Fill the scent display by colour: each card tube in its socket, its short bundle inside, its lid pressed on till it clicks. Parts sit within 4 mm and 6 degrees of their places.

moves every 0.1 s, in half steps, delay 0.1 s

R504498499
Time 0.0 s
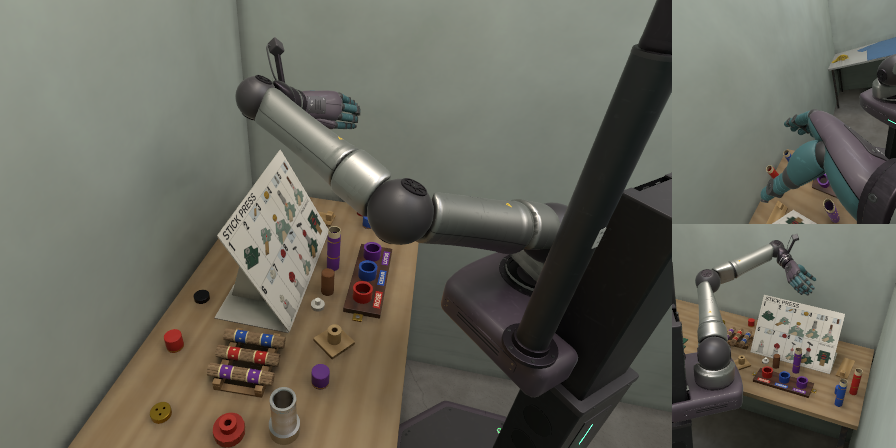C536 R503592496509550586600493494096t515488623i521606624m504606625r487607622l472604602e532591392

B496502500
B487508500
B474517500
B463524500
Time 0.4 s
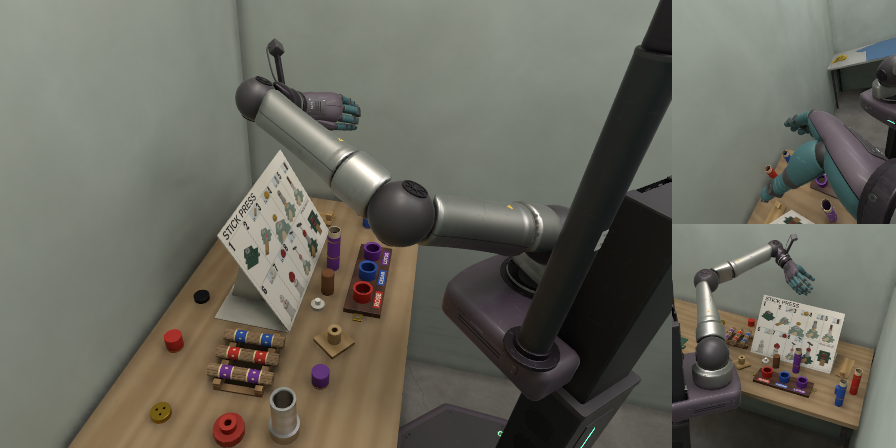C536 R503592492509550586600493494096t515488623i521606624m504606625r487607622l472604602e532591389

B455528500
B452530500
B454529500
R503500505 B459526500
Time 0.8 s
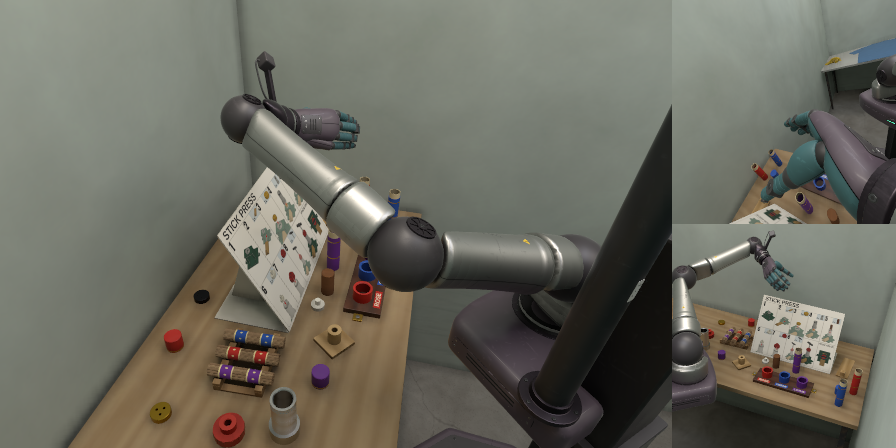C536 R501591467509550586600493494096t515488623i521606624m504606625r487607622l472604602e531591367

B468520500
B480513500
B492505500
hold
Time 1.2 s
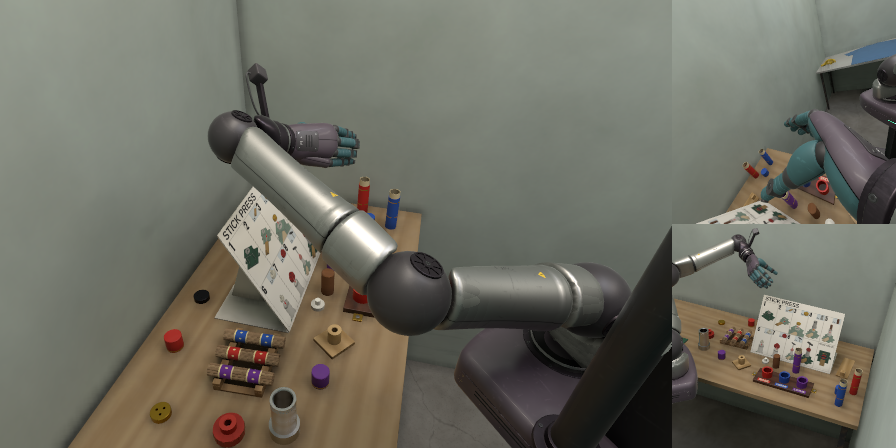C536 R500591452509549587600493494096t515488623i521606624m504606625r487607622l472604602e530591350

hold
hold
hold
hold
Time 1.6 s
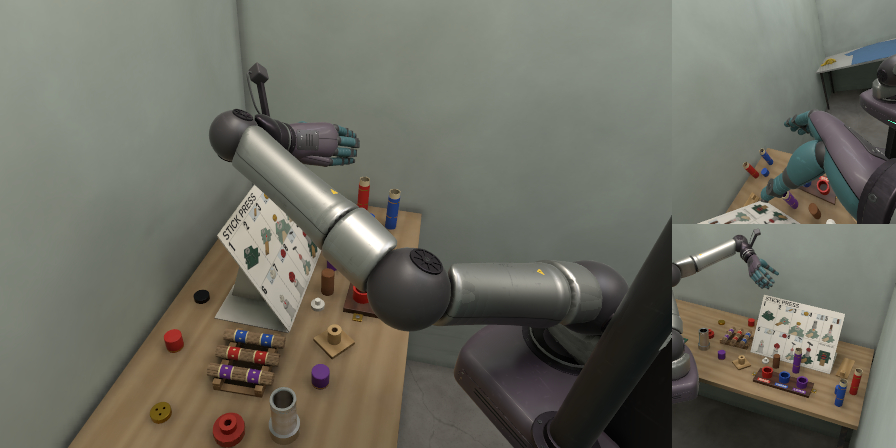C536 R500592454509550586600493494096t515488623i521606624m504606625r487607622l472604602e530591350

hold
hold
hold
Ri499500500m500493500r500499500
Ri497500500m500467494r500480501l501492504
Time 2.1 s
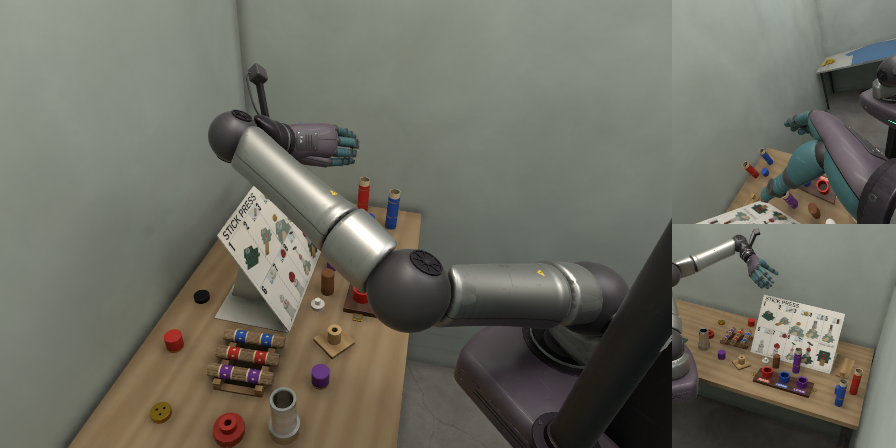C536 R500592454509550586600493494096t515488623i521606624m504606625r487607622l472604602e530591350

Ri495500500m501445473r501448487l503463506
Ri495500500m502450457r502438457l507439486
Rm502474462r502460448l506448460
Rr502488462l504475456
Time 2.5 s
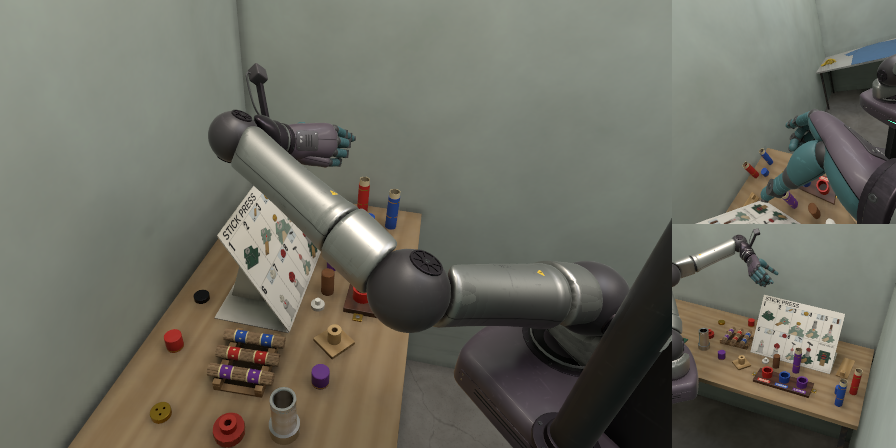C536 R500592454509550586600493494073t515488623i516605624m505547590r489544593l477550599e530591350

Rm500498493r501499488l500497472
Rm500500494r500500498l500500492
Rr500500498l501500498
Rr500500498l501500498
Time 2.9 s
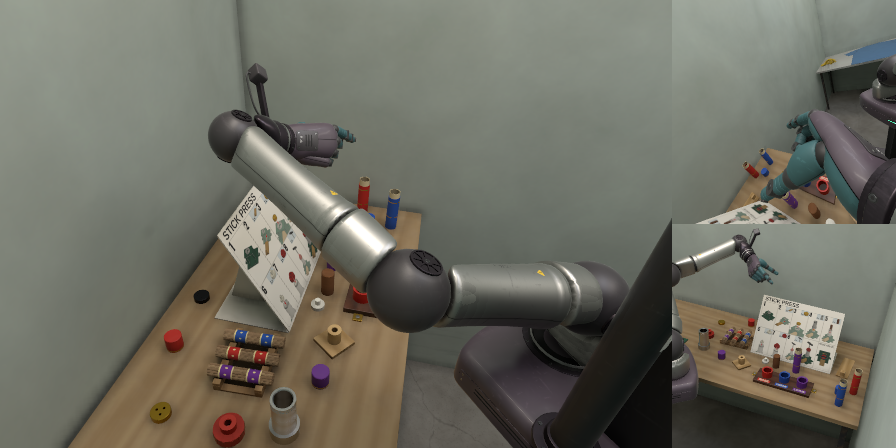C536 R500592454509550586600493494072t515488623i515605624m506543577r490540569l478539562e530591350

Rr500500498l500500498
Rr500500498l500500499
Rl500501499
hold
R504502503498500500500
R505510515494498499500
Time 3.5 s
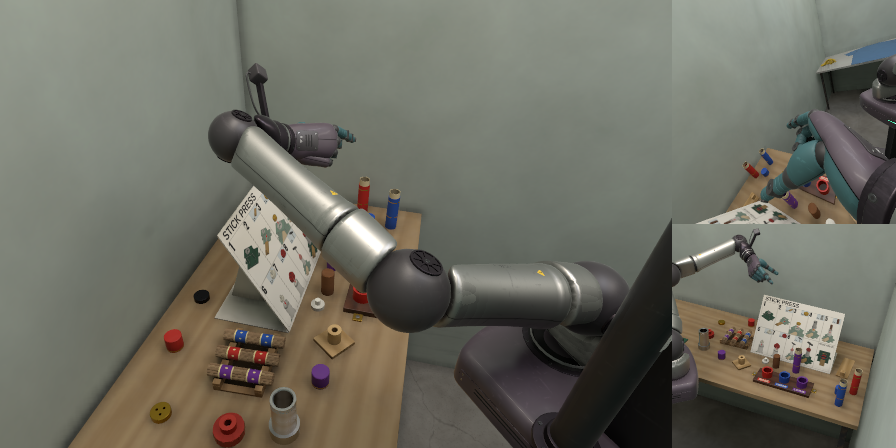C536 R500592454509550586600493494072t515488623i515605624m506544574r490540566l479539559e530591350

R508524534486494498500
R512542557478490496500
R519562578468488494500
R523582598460484495500
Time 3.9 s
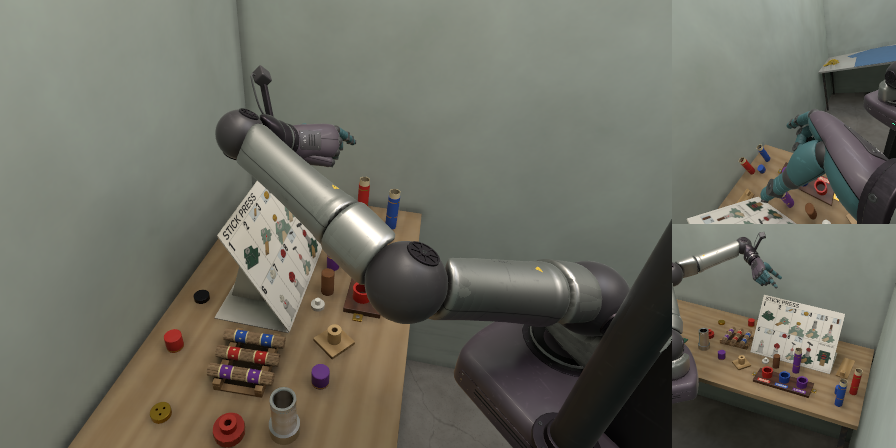C536 R501597460507557582600491498072t515488623i515605624m506544574r490540566l479539559e529590352

R531600613454478498500
R538616620447472501500
R543630623444468504500
R548642622443464510500
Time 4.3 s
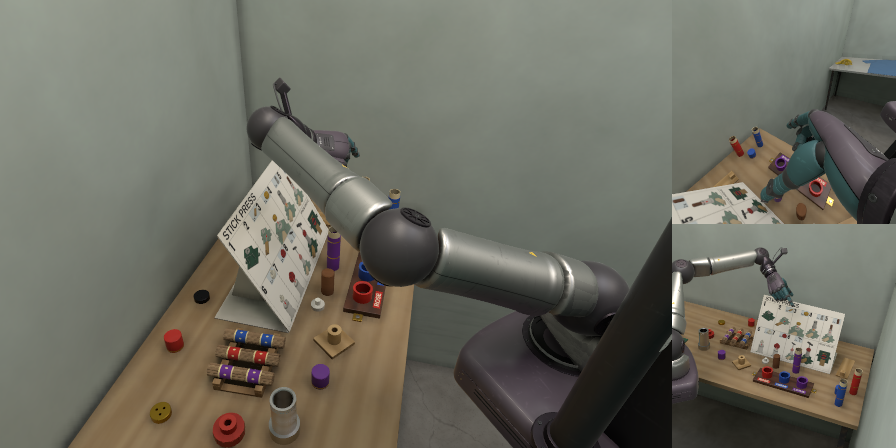C536 R505615478499577564599491513072t515488623i515605624m506544574r490540566l479539559e528586364

R552648617445460515500
R556648607449456522500
R558640600454454529500
R557628589464454534500
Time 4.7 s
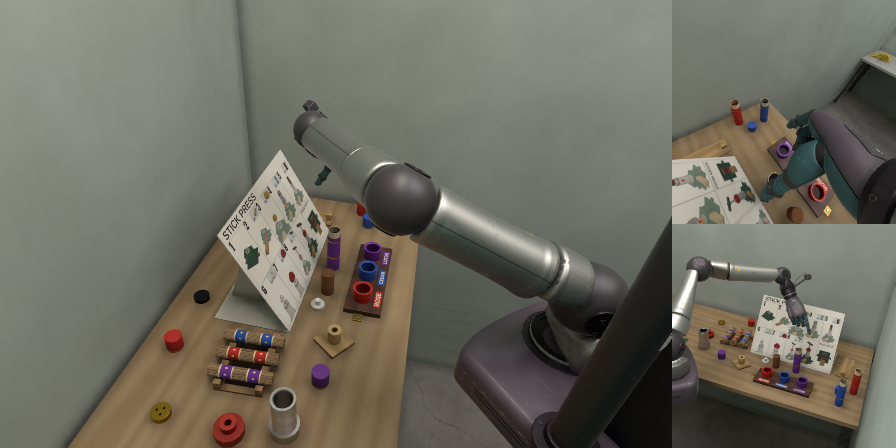C536 R513640497480592534593507536072t515488623i515605624m506544574r490540566l479539559e530580382

R557614581475456538500
R556594575487458538500
R555574569499462538500
R560552565510468536500
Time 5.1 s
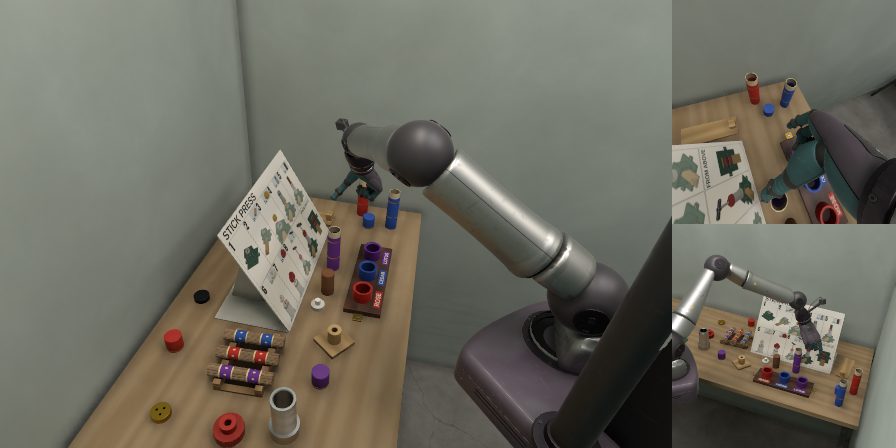C536 R521659510455589513578531555072t515488623i515605624m506544574r490540566l479539559e538572403

R564532562521474532500
R571514559528482525500
R575498556533488518500
R580486551535494510500e597464560
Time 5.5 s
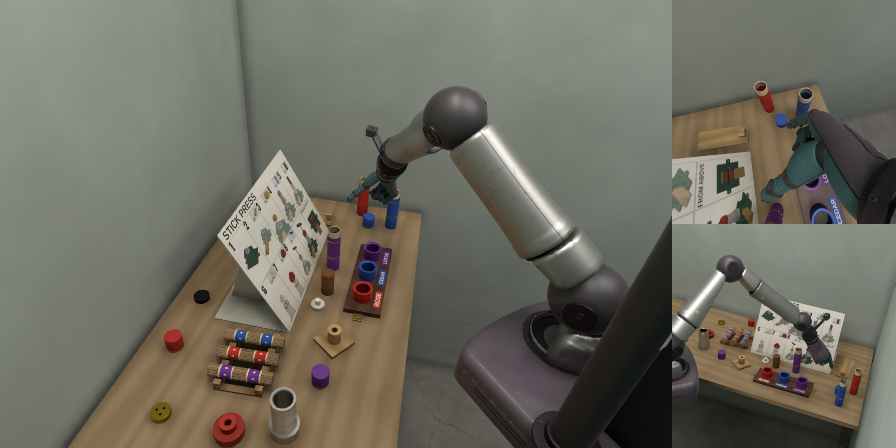C536 R530665520439578514562537569072t515488623i515605624m506544574r490540566l479539559e553565419

R585478546536500504500e595466547
R589474538533504498500
R590470530530508491500
R587468524527510486500e580474520
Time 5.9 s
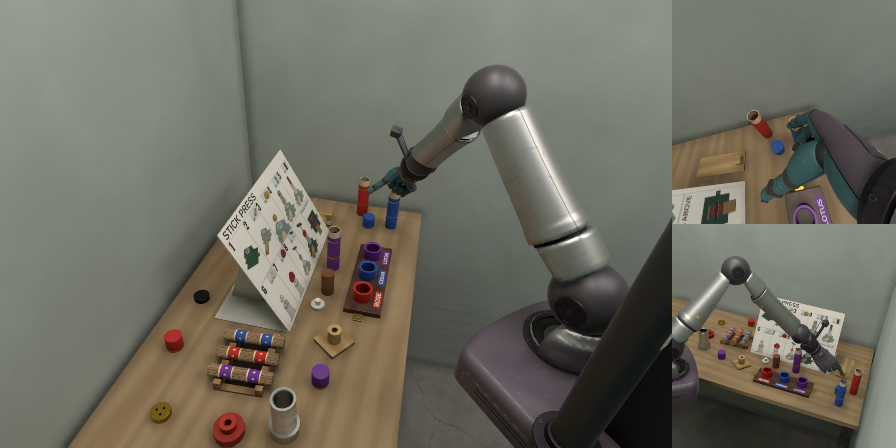C536 R544662528437573528561524575072t515488623i515605624m506544574r490540566l479539559e570559428

R581470514523510486500e575478513
R576474509519512485500e567480510
R566474504515510484500e554484505
R557478502513508486500e542486503
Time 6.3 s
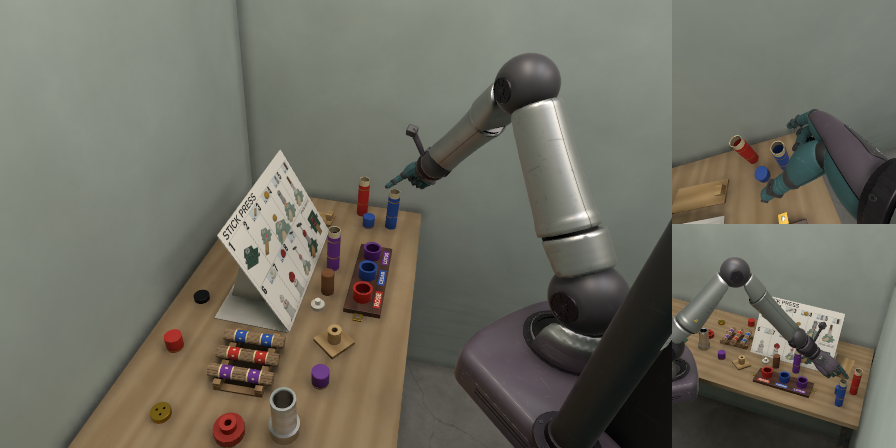C536 R558657531446573542567509573072t515488623i515605624m506544574r490540566l479539559e583554430

R545482500508508489500e532490502
R531490499505506493500e522494502
R518494499e512498500
R509496497e506500501
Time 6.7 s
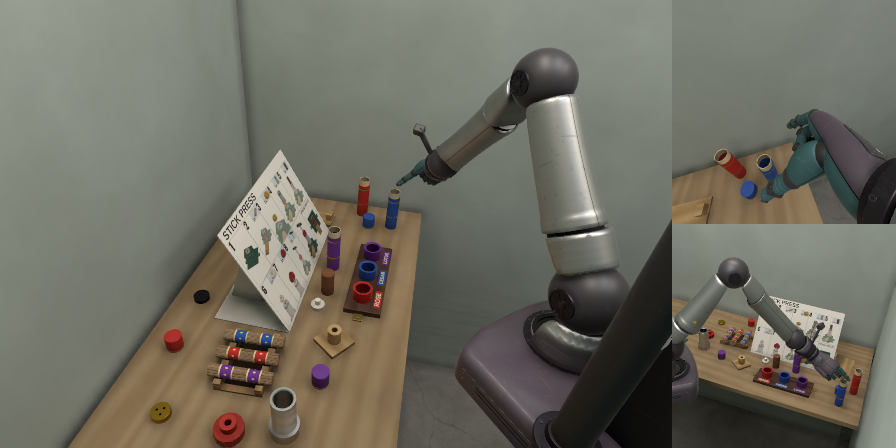C536 R565654532452574547571501571072t515488623i515605624m506544574r490540566l479539559e589552430

R505498497500500498500
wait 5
R502498498
hold
R502496498
hold
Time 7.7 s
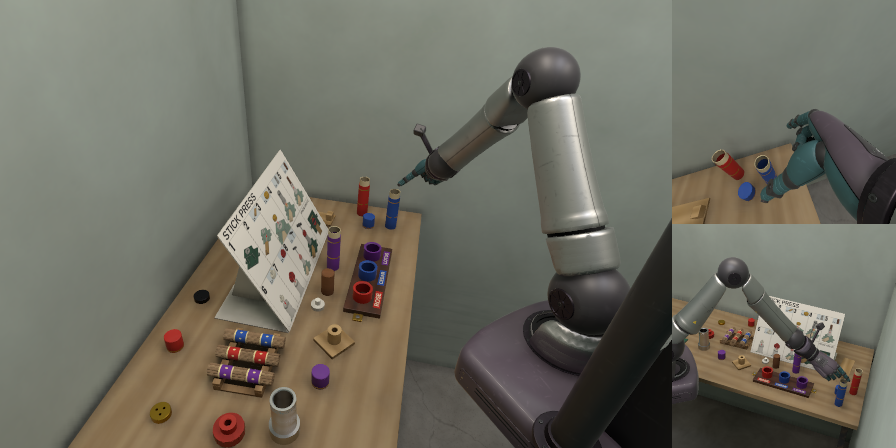C536 R565654532453574547571500571072t515488623i515605624m506544574r490540566l479539559e590552430

hold
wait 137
R500506500t500506502i500488502
R497514504t500512502i500483502
R492526509t500511501i500485501
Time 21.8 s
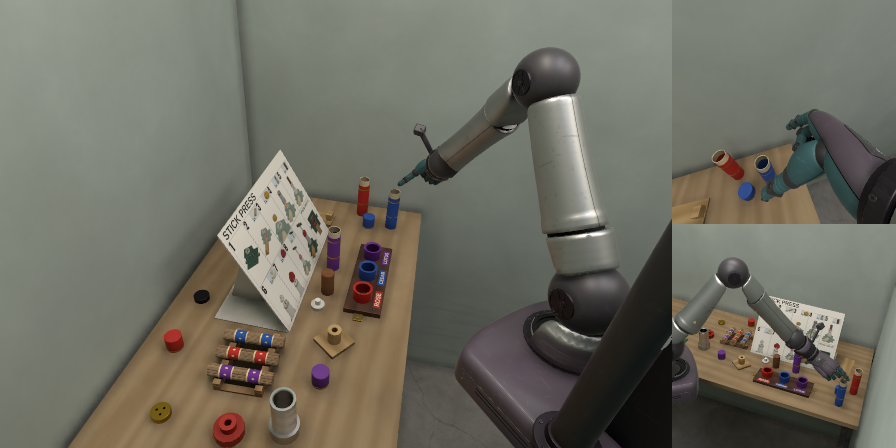C536 R565654532453574547571500571065t515491624i515598625m506544574r490540566l479539559e590552430

R488536512t500511500i500489500
R485546516t500509499i500489500
R480554519t500510500i500490500
R478562522t500511500i500496500
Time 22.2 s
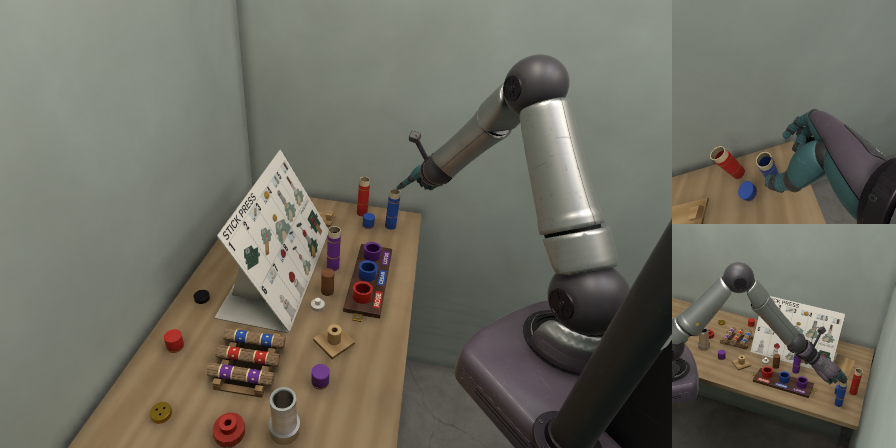C536 R563661534453574547571500571042t515506624i515581626m506544574r490540566l479539559e588556434

R473568524t500504500i500496499
R475566524502500502500t501517498i502481496m500500498r500501498l500500498
R476562522t500503500i500499500m500499500r500501500l500499500
R480554521i500503501m500500501r500500501l500500501
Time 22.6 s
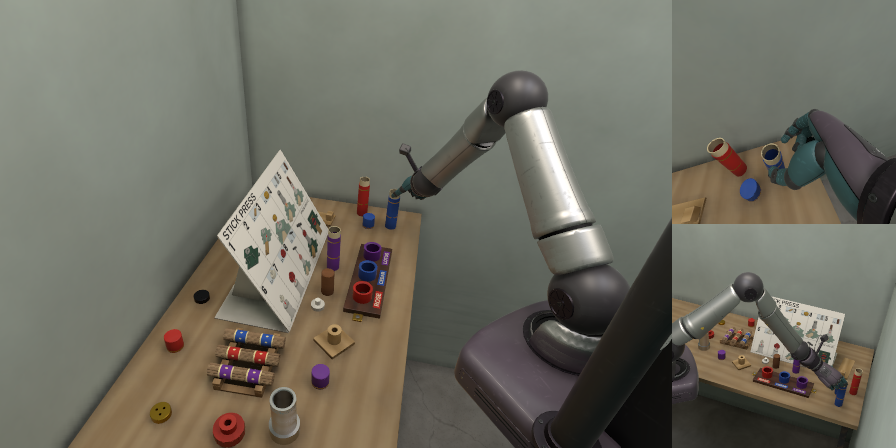C536 R559672538452574547571500571021t516519624i516567624m506544573r490540565l479539558e586565442

R483548517t499497501i499509502
R488538510
R495528503
R500516500
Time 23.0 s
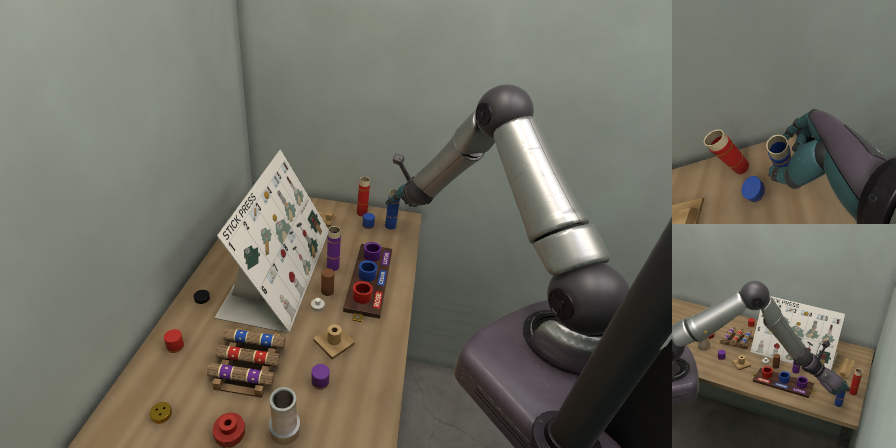C536 R556680541452574547571500571028t515517625i515576626m506544574r490540566l479539560e584572447

hold
hold
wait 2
Rt500508500i500494500
hold
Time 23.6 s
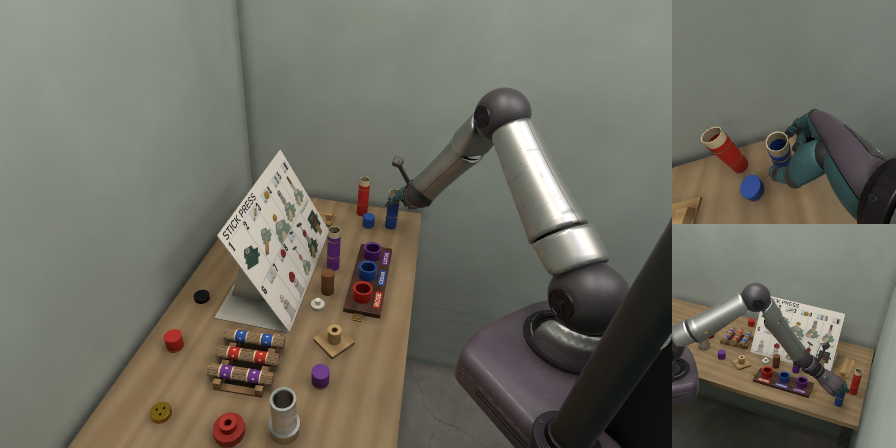C536 R556681541452574548571500571027t515518625i515576626m506544574r490540566l479539560e584574448

Rt500508499i500493499
Rt500503499
Rt500505499i500494499m500500499r500500499l500500499
Rt501510498i501490498m500500497r500500497l500500497
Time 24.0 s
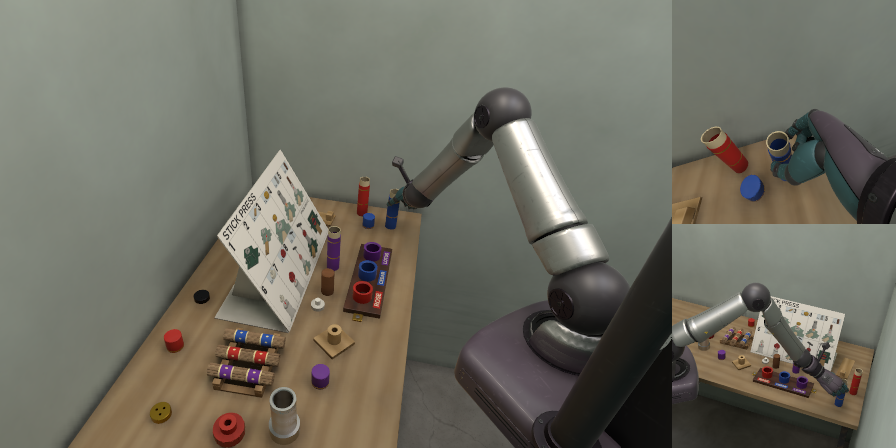C536 R556682541452574548571500571019t515524625i515571625m506544574r490540566l479539560e584574448

Rt501513497i501487497l501500497
Rm500500497r500500497
R500490498m500500497r500500497l501501498
R501476496m500500497r500500497l501500498
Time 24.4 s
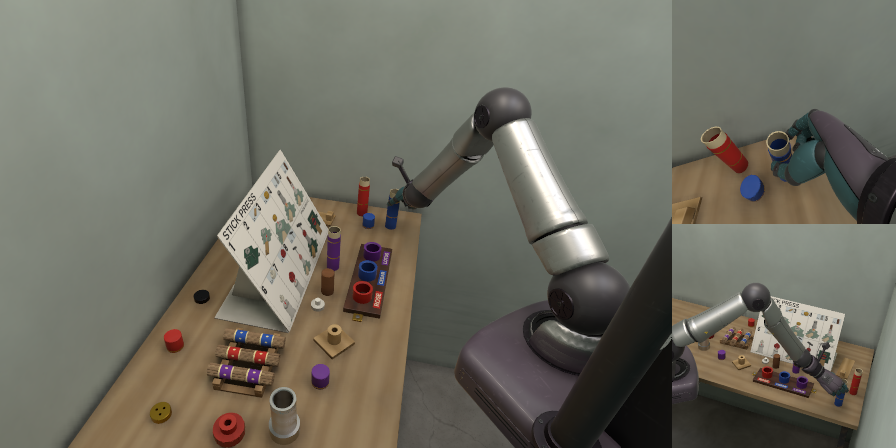C536 R556681541452574548571500571017t515525624i515570625m506544571r490540563l479539557e584574448

R495456481498500498500m500500497r500500497l500500498
R485434459497498495500m500500497r500500497l500500498
R471424432497496495500
R462428406495496495500m500500497r500501497l500501498
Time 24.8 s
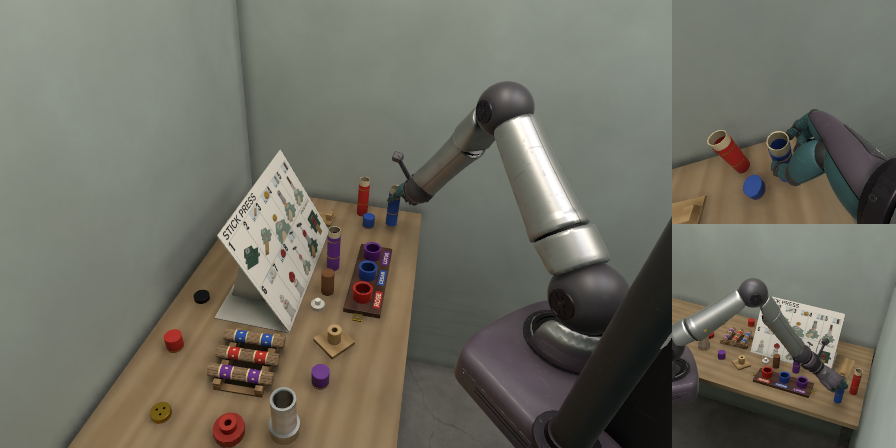C536 R555676539453575547570500571017t515525624i514570625m506544567r490540560l479540554e583569444

R457444389495496495500
R454460378495496495500
R451472374495498495500m500501498r499501499l500501499
R450480371495498495500
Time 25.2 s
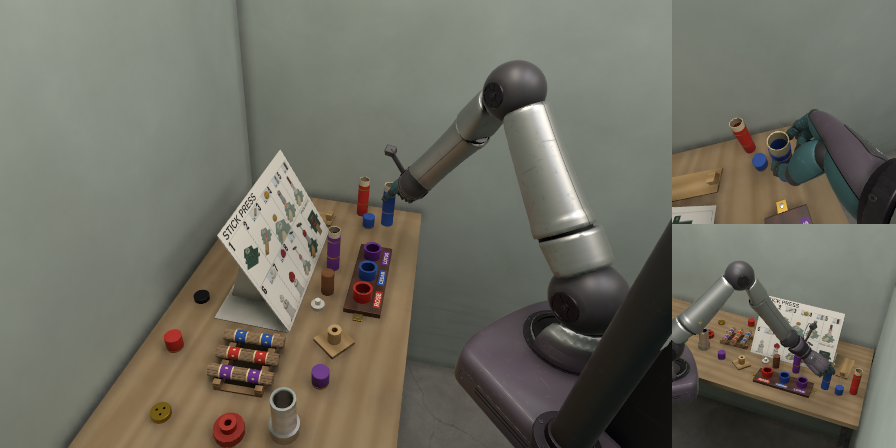C536 R547665520454577544569500573017t515525624i514570625m506544564r490541557l479541552e579555429

R450486371495496495500
R450490369t500512497r500502499l500500499
R451496374497496495500
R452502378495496495500
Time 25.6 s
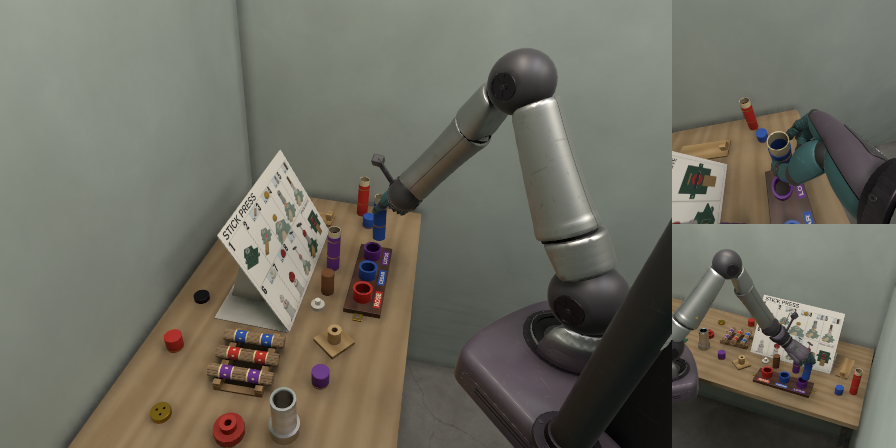C536 R539663501455579541568500574018t515525624i514570625m506545563r490542556l478542551e577550421

R462510396
R473516424496498497500
R486516455
R494512479
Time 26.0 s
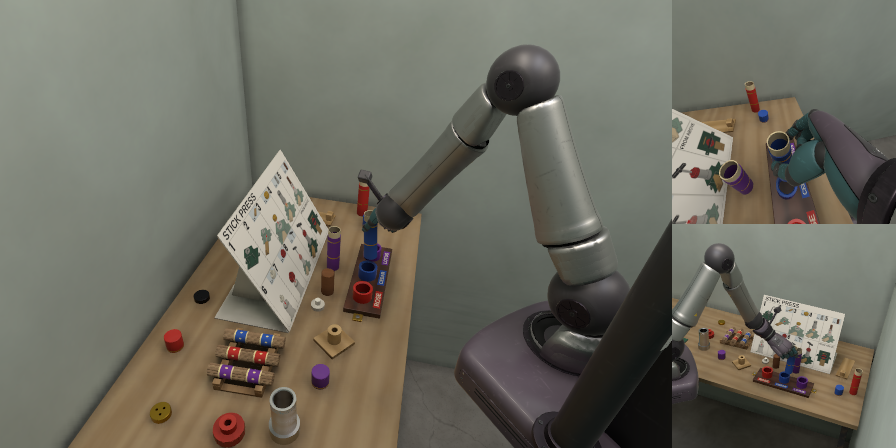C536 R532664483456581539566500575018t514525624i514570625m506545563r490543556l478542551e574548415

hold
hold
hold
hold
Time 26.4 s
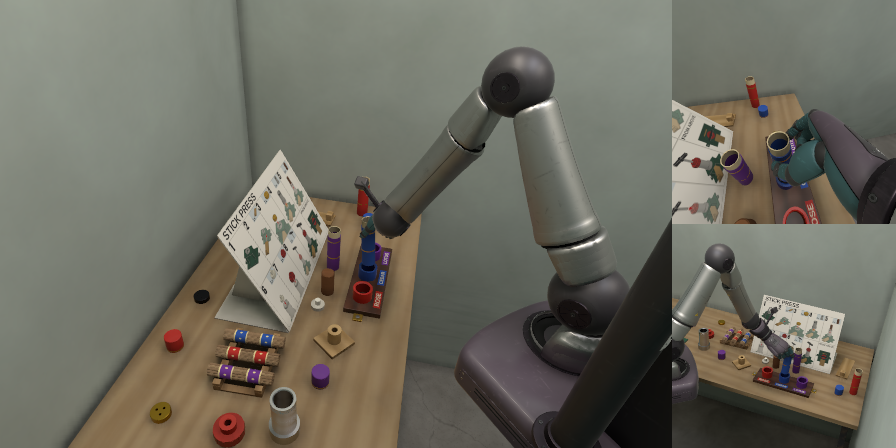C536 R531666480457582538566500575018t514525624i514570625m506545563r490543556l478542551e572549415

R504508499
R504518499
R502524500
R499524504
R502522500504500503500
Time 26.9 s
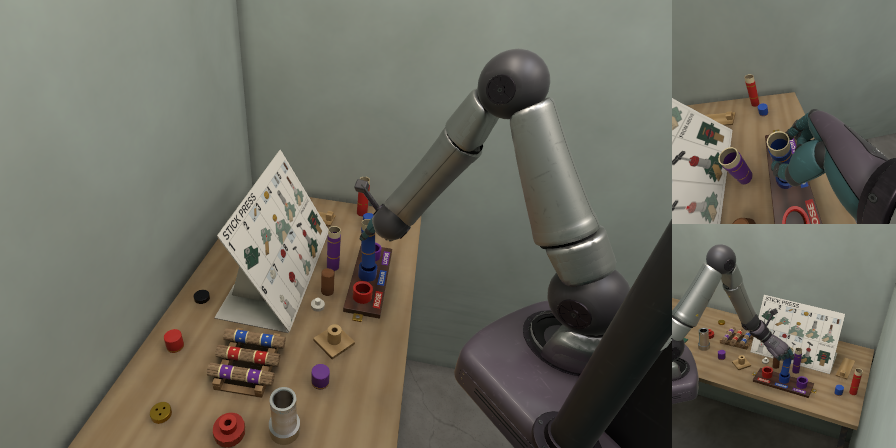C536 R531668480457582538566500575018t514525624i514570625m506545563r490543556l478542551e571550416

R507522495507500505500
R517526487512500510500
R519530485513500517500
R517534487512500514500
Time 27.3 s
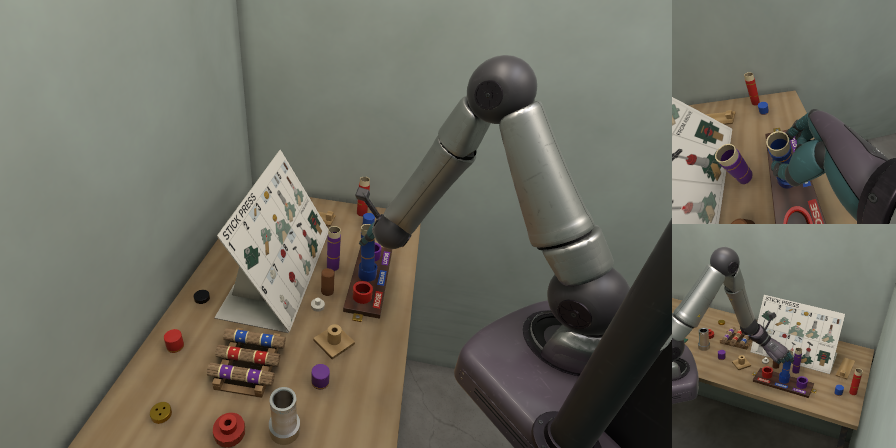C536 R531672480455579541566499575018t514525624i514570625m506545563r490543556l478542551e568553418

R512532492
R507522495
hold
R502502498
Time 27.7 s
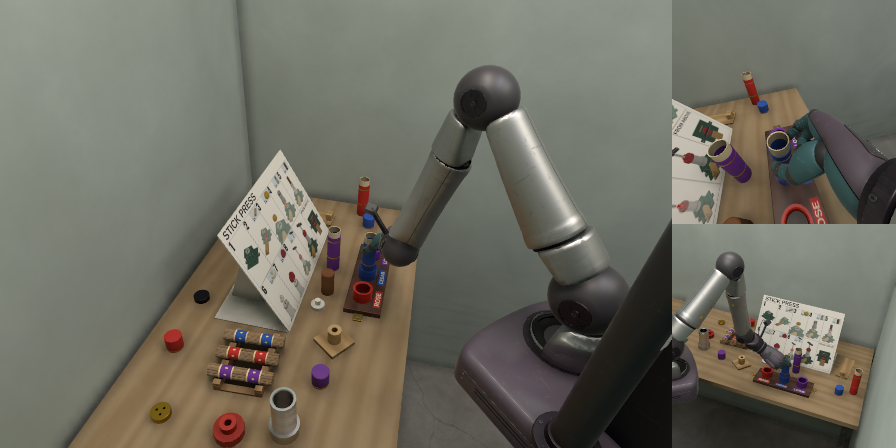C536 R533677478450574545566499575018t514525624i514570625m506545563r490543556l478542551e565558422

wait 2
Rt499506499i501494499
R502496500t500499500i500499500
R502482500t500498500i500502500
R502468500500498500500t500496500i500504500
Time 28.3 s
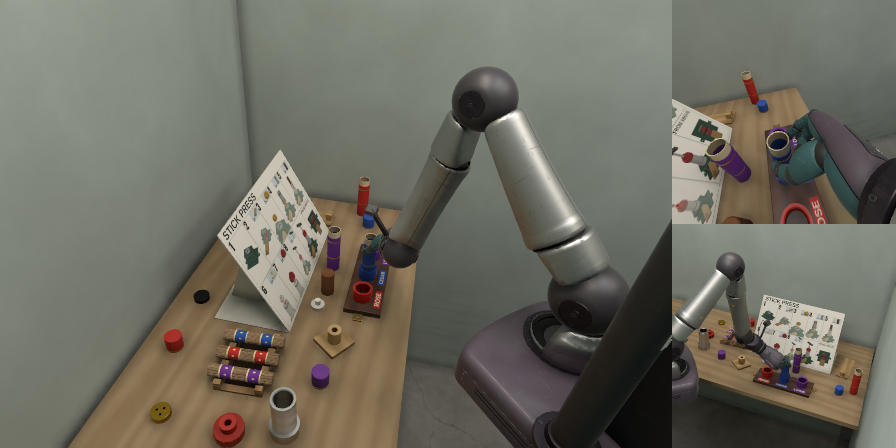C536 R533678478450574545566499575019t514524624i514571625m506545563r490543556l478542551e564558422

R499454504500488500500t500490500i500510500m500499503r500499502l500499501
R499450508498476500500t500486500i500513500m500499507r500496504l501498505
R496458513498466500500t501489500m500498507r500499505l500499504
R491470519498458500500i501504500m500500506r500499503
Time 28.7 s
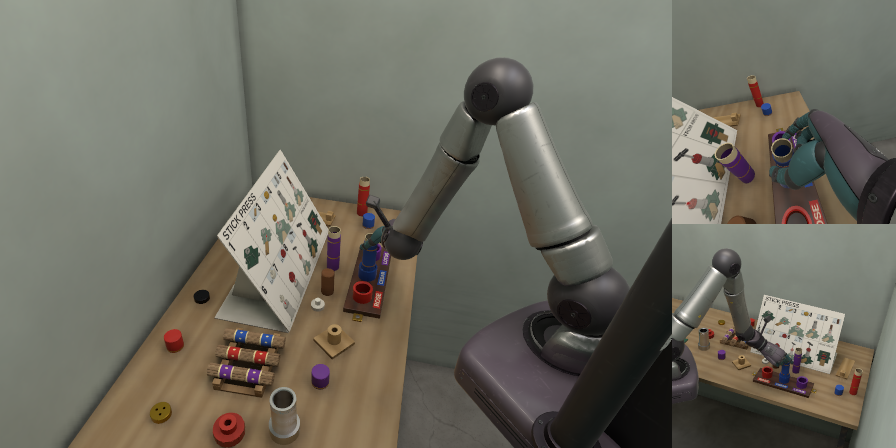C536 R532672479448574542562499579033t514514624i514581625m506544566r490541558l478540552e569553419

R486480522500454500500m500500505r500501504l501499504
R482486523500450498500l501499504
R479490525500450498500r500501503l501499504
R479494527498450498500r500500502
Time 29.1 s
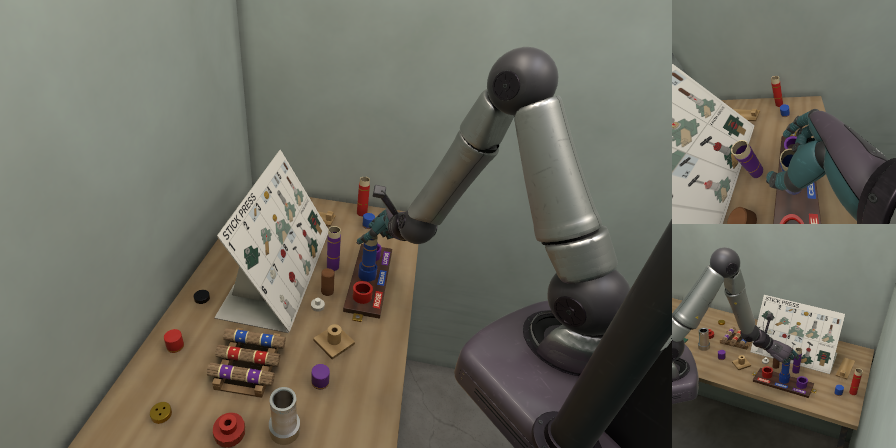C536 R529668482439575527540500592041t515508624i515585625m506543573r490541563l479539558e577550421

R479496529498450500500l500500501
R479496529500450500500r500499501
R477498528500450500500r500499501
R475498528500450498500
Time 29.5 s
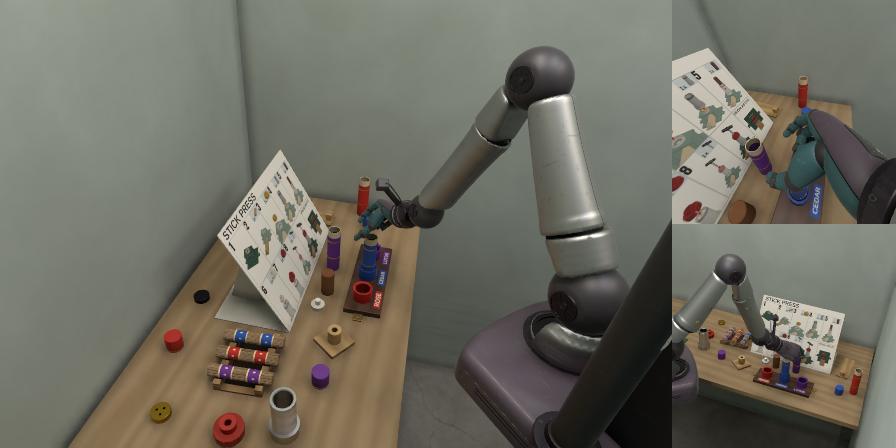C536 R525667486435576508512500599041t515508624i515585625m506543574r490541565l479539560e587551429

R474498530500452498500
R474500530500452498500
R475502528500452500500
R477500528500456500500
